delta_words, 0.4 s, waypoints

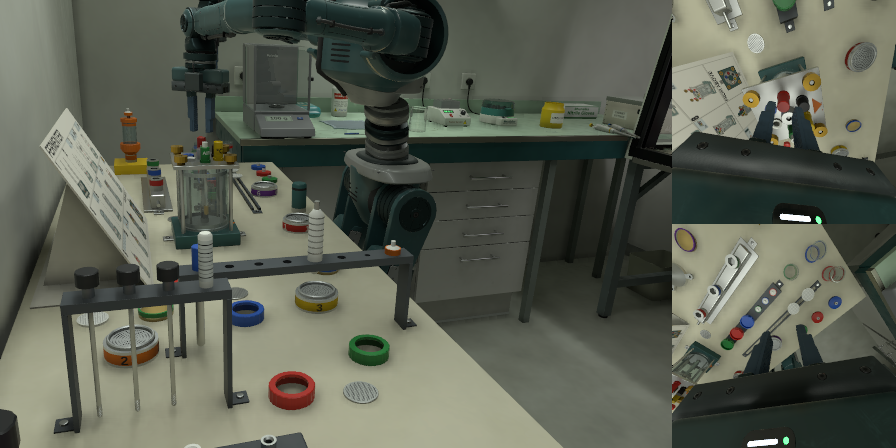R -357 119 1716, 0 100 0, 23 0 97, 34. L -279 208 1237, 0 100 -1, 98 0 -19, 24. Base. Camera 449, 2 32 95, 100 -5 0

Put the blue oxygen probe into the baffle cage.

R right 0 L up 5 near 1 tipaway 0 B500500500
